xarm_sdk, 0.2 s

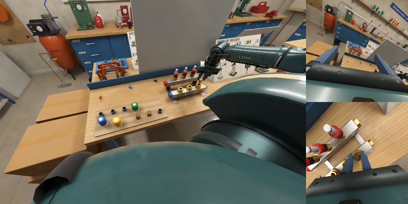R 356 -610 120, 23 -22 -95, -71 -71 -1, 23. L 406 194 509, 88 -42 -23, -36 -90 25, 110. Base. Head -35 50. Camera 93 -45 518, 53 -37 -76, -58 -82 0
right.set_servo_cartesian([355.9, -610.4, 119.9, -179.6, -18.5, -45.1])
right.set_gripper_position(174)
left.set_servo_cartesian([405.9, 193.6, 509.5, 132.4, -69.8, 23.9])
left.set_gripper_position(850)
base.move(0.0, 0.0, 0.0)
head.move(-35.2, 49.5)

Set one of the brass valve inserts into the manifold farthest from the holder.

right.set_servo_cartesian([355.8, -609.0, 116.0, -180.3, -18.1, -44.9])
right.set_gripper_position(2)
left.set_servo_cartesian([405.7, 193.8, 509.2, 132.4, -69.8, 23.9])
base.move(-0.1, 0.0, 0.0)
head.move(-35.0, 49.4)
